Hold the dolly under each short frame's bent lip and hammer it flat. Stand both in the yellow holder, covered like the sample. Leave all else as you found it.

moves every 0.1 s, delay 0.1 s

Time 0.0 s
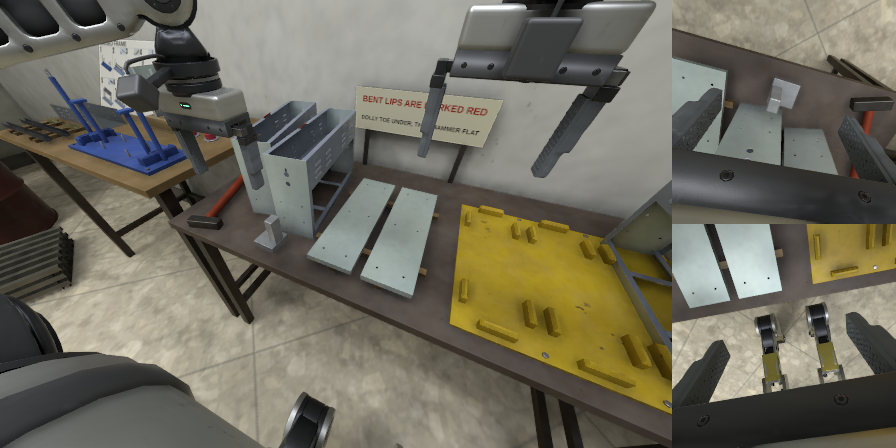C542 R541531311500600500592500461110e589490259 L455550333500600500408500540110e394510298

hold
B500500506
B500500520
L499500500 B500500538
R499500500 B500500552
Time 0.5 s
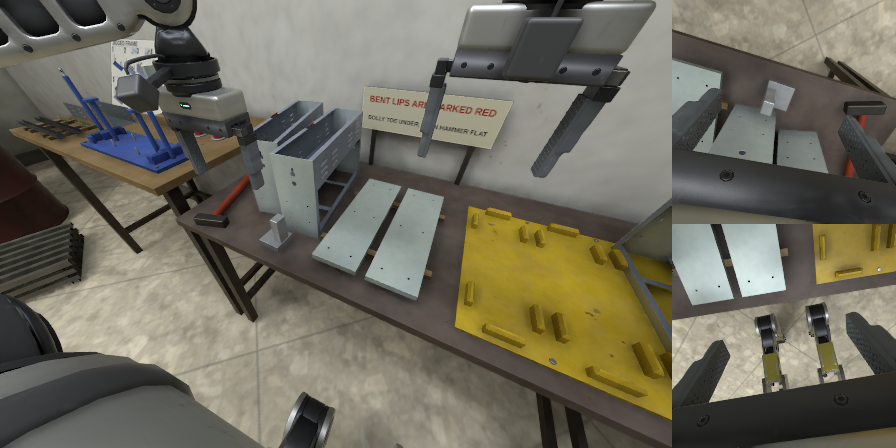C542 R541531311500600500592500461110e589490259 L455550333500600500408500540110e394510298

L499500500 B500500558
R499500500 B500500555
B500500546
B500500530
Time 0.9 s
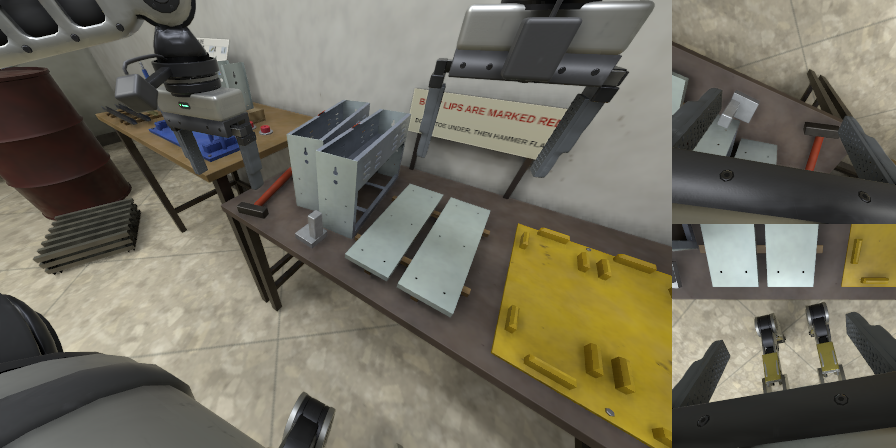C542 R541532311500600500592500461110e589490257 L455550333500600500408500540110e395510299

R501500500 B499500513
L502500500 B496500508
B492500512
B492500512
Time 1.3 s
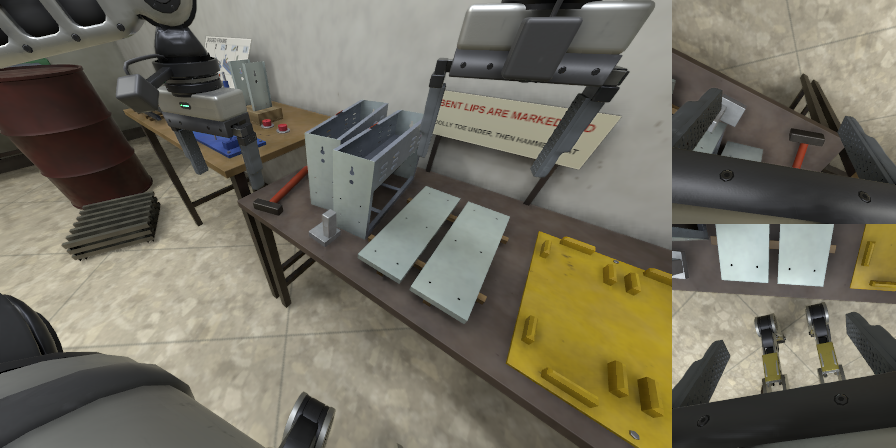C542 R541532311500600500592500460110e589490259 L455550333500600500408500540110e394510299

hold
hold
hold
hold
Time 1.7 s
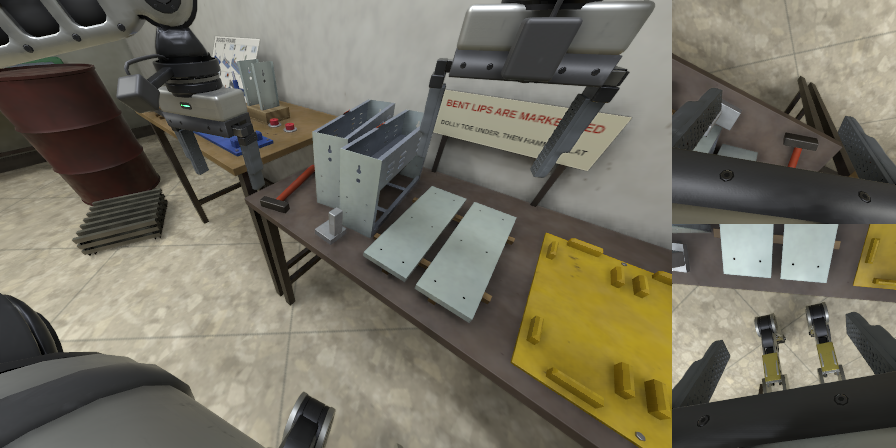C542 R541532311500600500592500461110e589490259 L455550333500600500408500540110e394510298

hold
hold
R497501501499504506460 L501506508501493500460
R494501502498508513460 L503513517502485500460
R491502503496512520460 L505520526503477500460e507505511
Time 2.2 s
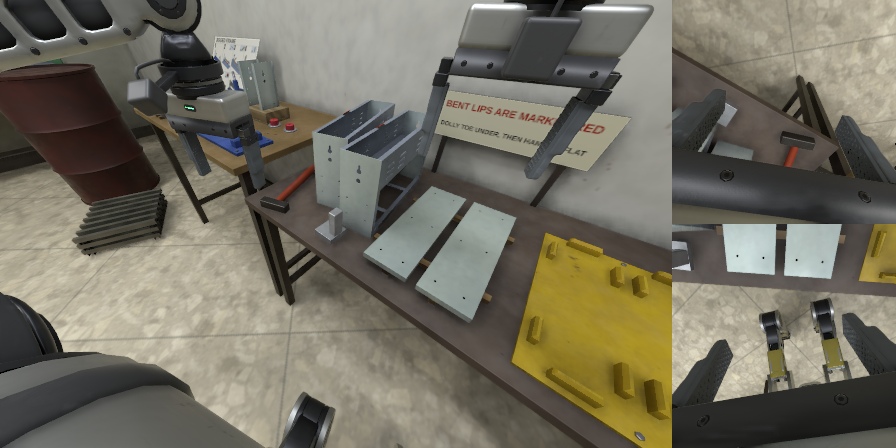C542 R540532311494600499590505457089e590490259 L456552336500600501406500533089e395510298

R488501503494516525481 L505525532504471499477
R487501505491519528500 L505529537505467500500
R487500505489521529500 L506530540505464501500e517504519
R488499504487521528500 L506531541505463501500e520508522
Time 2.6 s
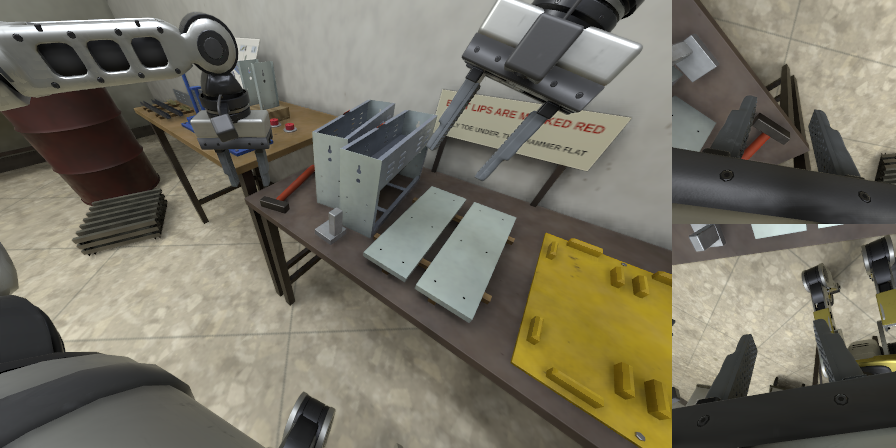C542 R535532313456590495569530434054e598499258 L458563350498600507401499488051e399511304

R488498504484521527500 L505532540505464501500
R489498505482520526500 L505531540505464502500
R491498505480520525500e515523493 L505531539505464503500
R491498505479520524500 L505530537505465503500
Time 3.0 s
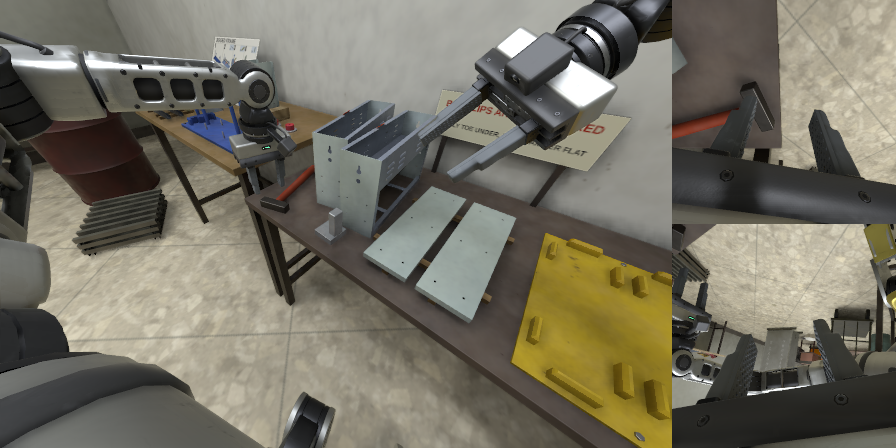C542 R530532315423564495531531410054e606510257 L460577368490599510422499438051e410513314

R491498505478519523500 L504526534504468503500
R492498506476518523500 L503521528503475503500
R493498506475517522500 L503515520502482502500
R494498506474516521500 L502507510502490501500
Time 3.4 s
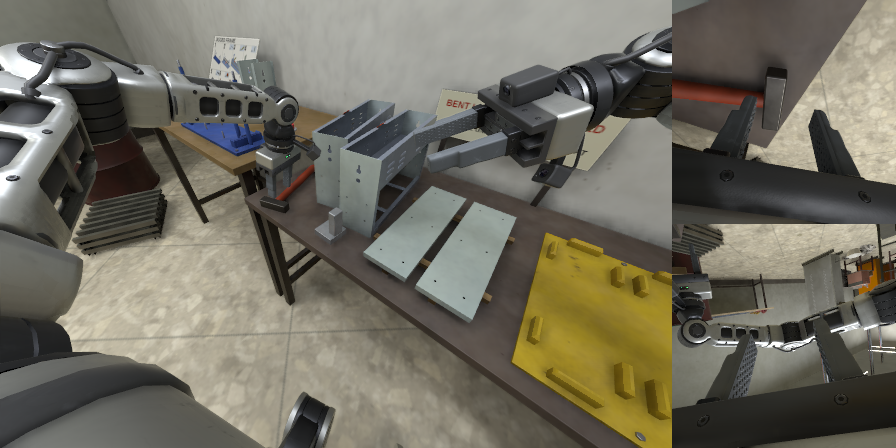C542 R526530318406533503496500400054e612520253 L462588381481598508455499411051e425517322

R494500507474516521500e508517491 Le501506502
R494502508473515521500
R495503509472515520500
R496504509472514520500 L500500501
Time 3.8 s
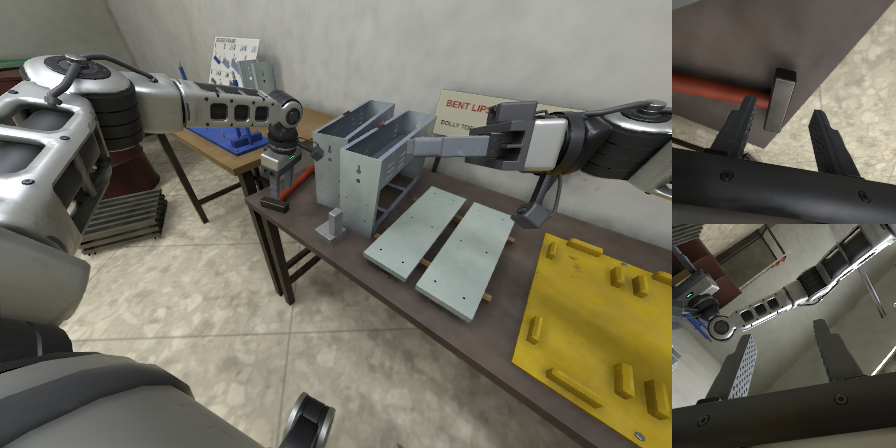C542 R523531321402506519480457412054e615529250 L462589382480598508460500408051e427520324

R496504509472514520500
R496505509471513519500
R497506509471513519500
R497507510471513519500
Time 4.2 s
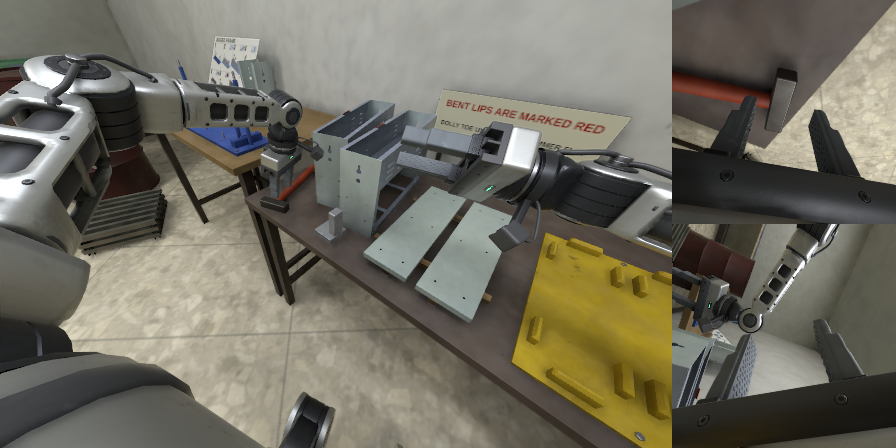C542 R522533325409491540484418444054e617537247 L462589383481598509460500408051e427520324

R497508510470512519500
R495510510470512519500
R494514511471513519500
R493520512471513519500
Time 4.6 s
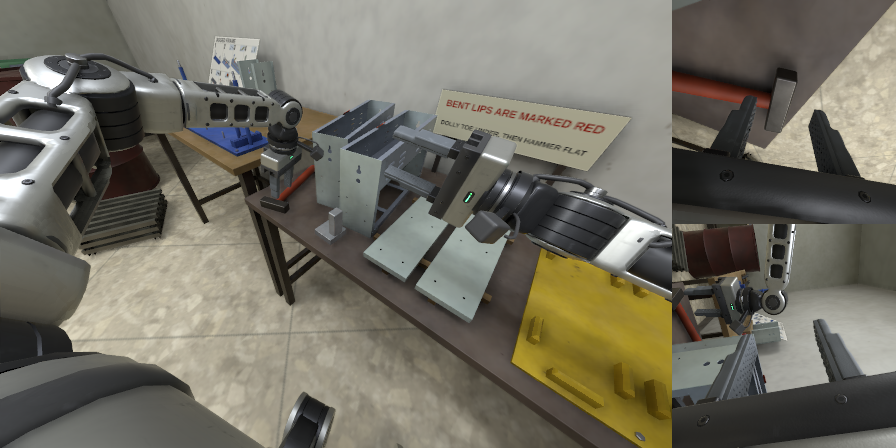C542 R519538330424490564508401493054e614551247 L462589383481598509460500408051e427520324

R492525513470513519500
R491528514470513518500e469550507
R490530514470513518500e464546507
R490531514470514518500e462539508
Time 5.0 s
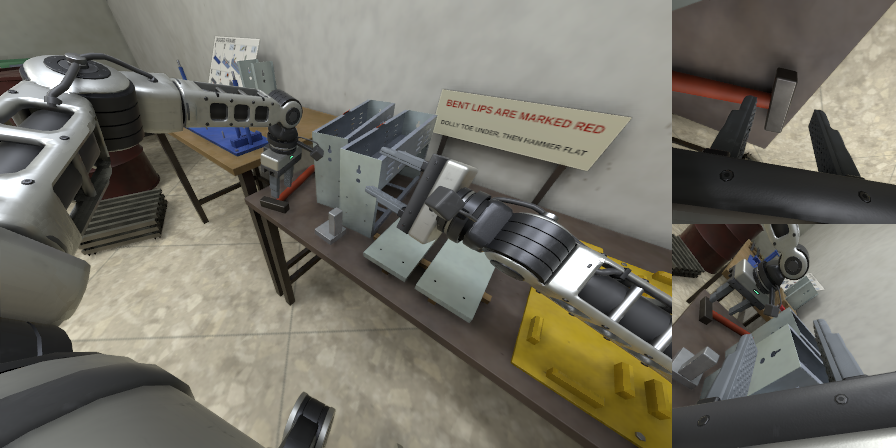C542 R516548335437501578534410529054e606567249 L462589383481598509460500408051e427520324

R490532513470514517500
R489533513469515516500
R489533512469515516500
R489534511470516515500
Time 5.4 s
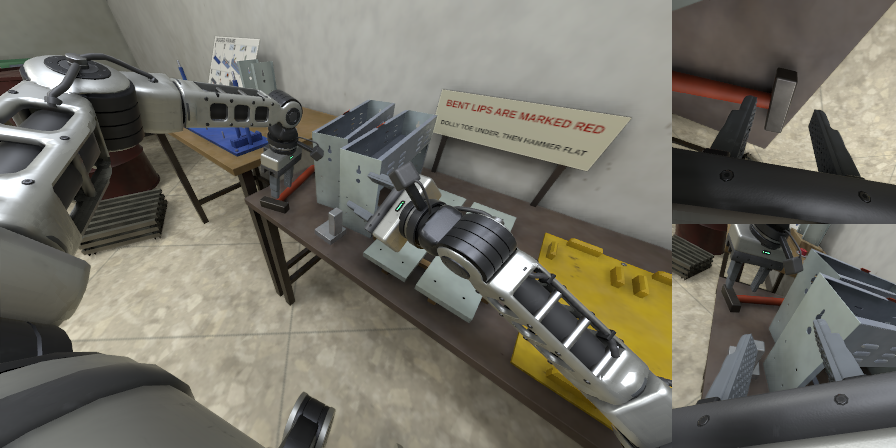C542 R511562341451524584563443553054e589581253 L462589383481598509460500408051e427520324

R489534511470516514500
R488533510470515513500
R489530508472515511500
R491524506478512508500
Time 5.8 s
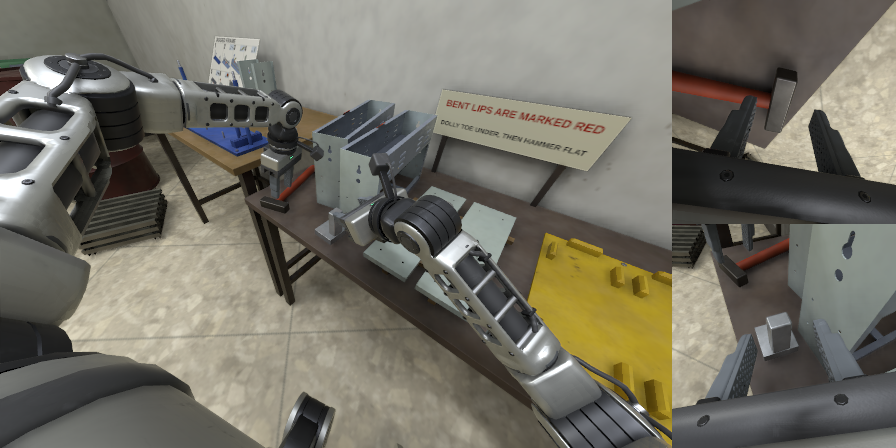C542 R506577345462552576584484552054e572585259 L462589383481598509460500408051e427520324

R494517504484509506500
R497509502
R499502501498501501500
R500500500
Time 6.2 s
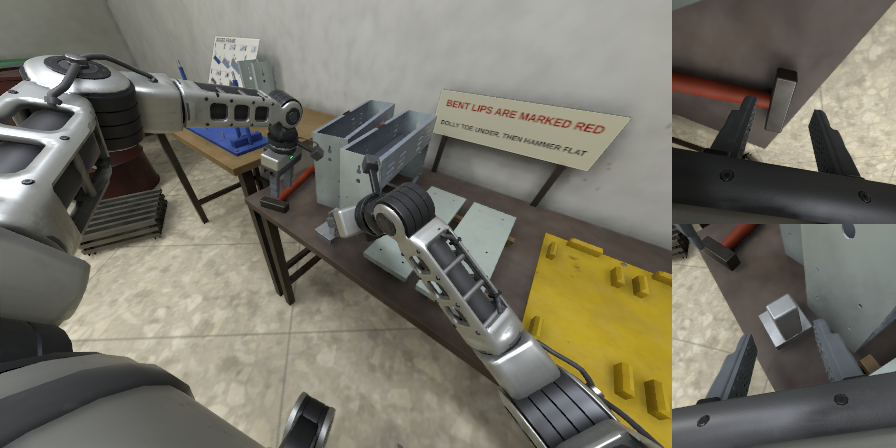C542 R504583347466564569590500544054e563585262 L462589383481598509460500408051e427520324

hold
R500500501 L500501500
R498504505 L499507500
R496508509 L498514501499499499500
R494512513500500499500 L496521502
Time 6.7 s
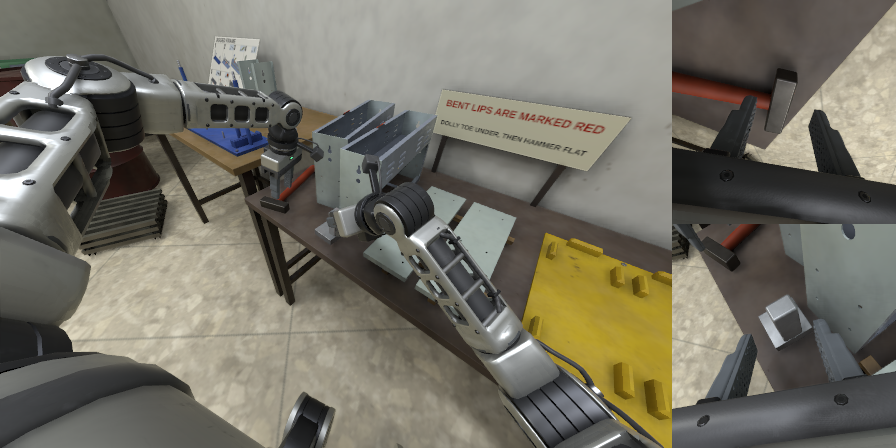C542 R503584348466564569590500544054e563585263 L462590383481598509460500408051e427520324

R492514515 L496524502
R492515516 L496525502
R493514515 L496524502e503509502
R495511511 L496519501e502506501
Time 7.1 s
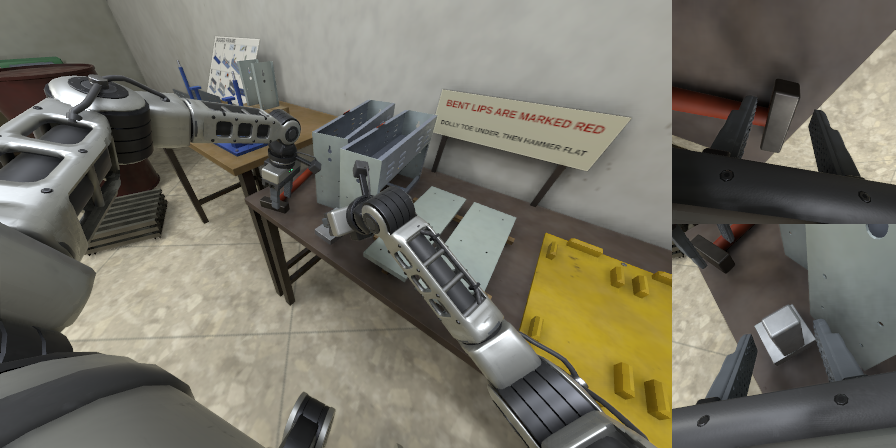C542 R500589354466564569590500544054e559583264 L460600384481598507461500408051e428525325

R496507507 L497513501e503505502
R498503504 L499506501
L500502500
hold
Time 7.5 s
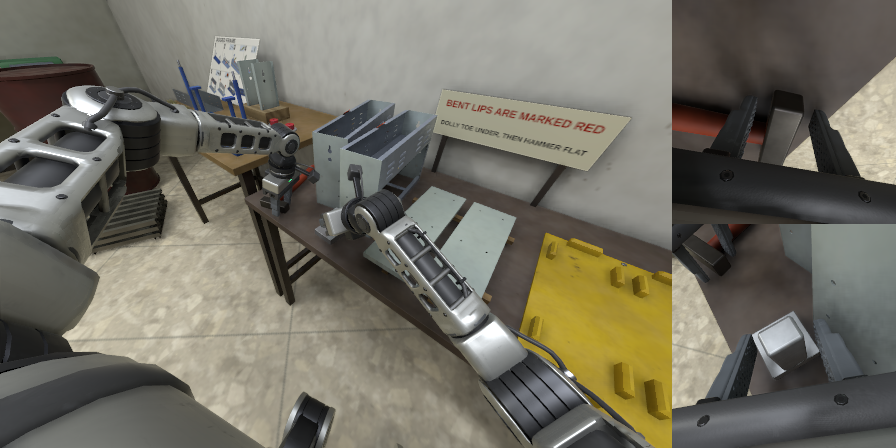C542 R498593358466564569590500544054e557583265 L459606384481598508461500408051e429527325

R500500500500500500460 L500500500500500500460
R500500500500500500460 L500500500500500500460
R500500500500500500460 L500500500500500500460
R500500499500500500490
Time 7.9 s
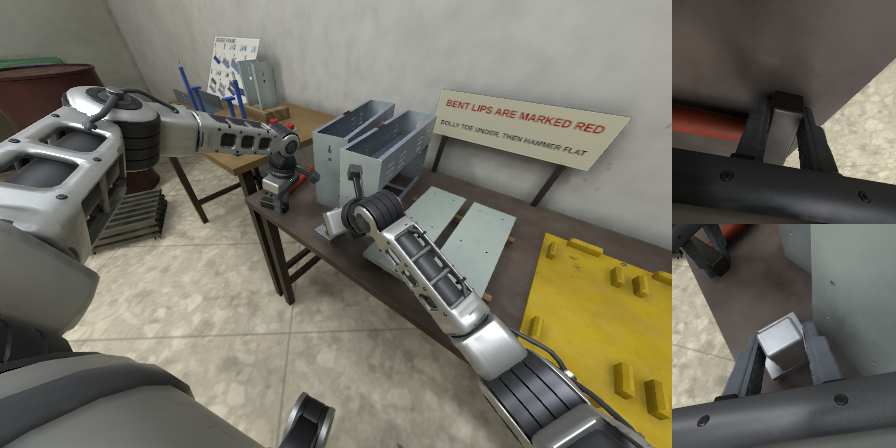C542 R498593358466564569590500544035e557582265 L459606384481598508461500408026e429527325

R500500499500500500490
R500500500500500500490
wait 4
R498498497500505500500
R496498494500511500500
R494498493500513500500
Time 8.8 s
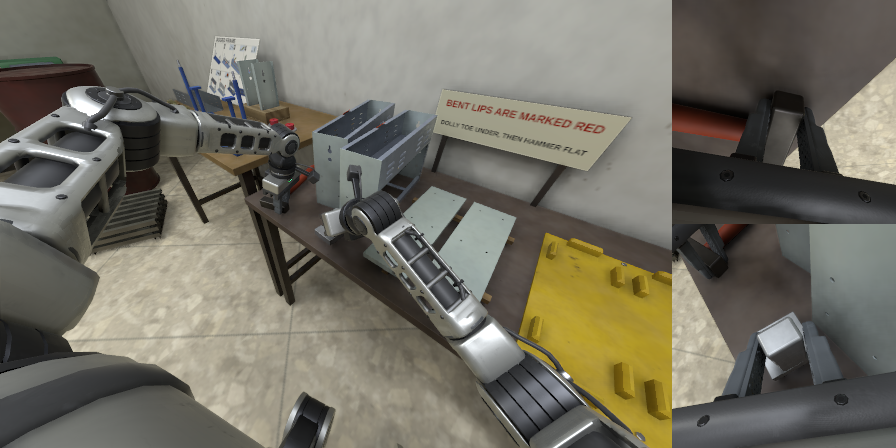C542 R498593357470564570592500539035e556583265 L459606384481598508461500408026e429527325

R495499494500512500500
R497499496500507500500
hold
hold
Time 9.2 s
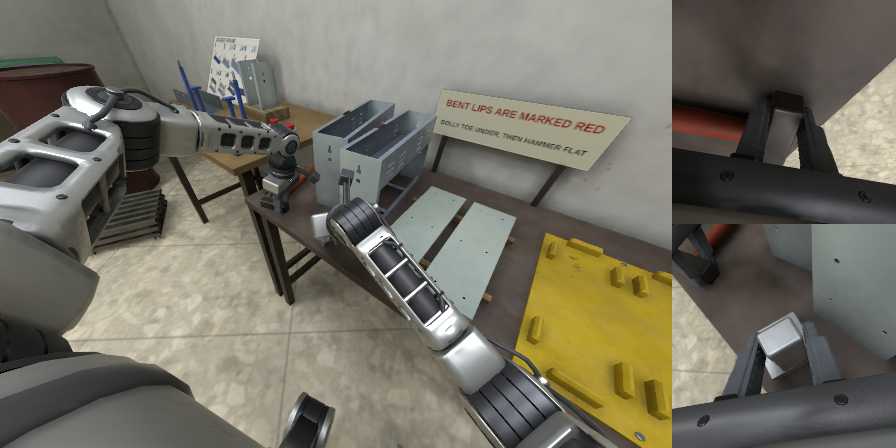C542 R497593355481564574597500526035e551585263 L459606384481598508461500408026e429527325

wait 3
R500498499
hold
hold
R500498500500500500510
R500498500500500500509
hold
hold
